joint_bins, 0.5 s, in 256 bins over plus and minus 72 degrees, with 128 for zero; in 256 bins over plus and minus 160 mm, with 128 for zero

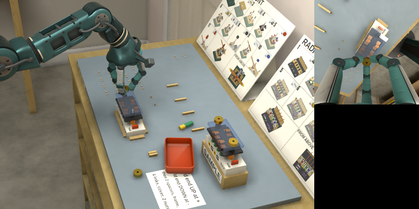R joints 12 17 89 -8 -67 -167, 532 -107 960, 0 0 -100, -92 40 0, 18, tips 0 -17 151, 15 9 151, -14 8 151. Torso joints 835. Base. Camera -174 -954 1737, 56 57 -61, 72 -69 2

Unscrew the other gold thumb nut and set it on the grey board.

151 119 137 131 129 124 5 128 128 128 128 128 128 128 128 128 128 128 128 128
